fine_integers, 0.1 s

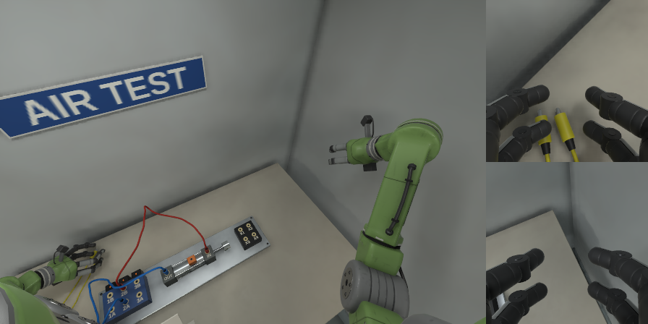R 588 -296 386, 61 13 -78, 14 -99 -5, 39, tips 18 -28 147, 18 27 146, -18 28 147, -18 -28 147. L 390 566 39, 69 -30 -66, -41 -91 -2, 32, tips 18 24 146, 18 -24 147, -18 -22 146, -18 24 147. Base. Camera 109 -1 865, 68 2 -73, 3 -100 0
58812,-29565,38613,-28714,-1723,-9971,3933,1842,-2792,14657,1842,2740,14627,-1842,2768,14664,-1842,-2757,14661,38975,56631,3856,26636,-5873,12141,3191,1843,2382,14643,1842,-2410,14678,-1842,-2234,14596,-1842,2394,14684,0,0,0

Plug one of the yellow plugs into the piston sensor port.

58962,-29290,38640,-28735,-1732,-9957,3971,1842,-2812,14661,1842,2762,14635,-1842,2836,14626,-1842,-2819,14620,38675,56336,4081,26495,-5708,12035,3200,1843,2389,14641,1842,-2421,14672,-1842,-3691,14996,-1842,2404,14678,7,-16,-3
